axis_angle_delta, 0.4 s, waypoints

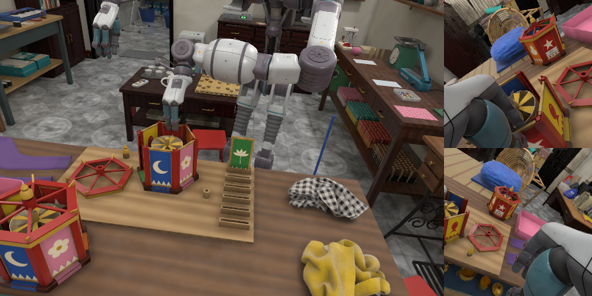R 602 -437 344, 0 0 -100, 98 18 0, 26, tips 22 35 153, 30 82 155, 6 81 154. L 687 -102 174, 6 3 -100, -92 -39 -6, 2, tips 21 -45 153, 30 -67 155, 6 -68 155. Camera 1465 425 694, -77 -33 -54, -44 89 8

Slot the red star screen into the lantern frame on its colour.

right position: 0.0 0.0 0.0; gripper: 2.6; thumb: 0.0 0.0 0.0; index: 0.0 0.0 0.0; middle: 0.0 0.0 0.0
left position: 0.0 0.0 0.6; gripper: 0.8; thumb: 0.0 0.4 0.0; index: 0.0 -0.4 0.0; middle: 0.0 -0.4 0.0
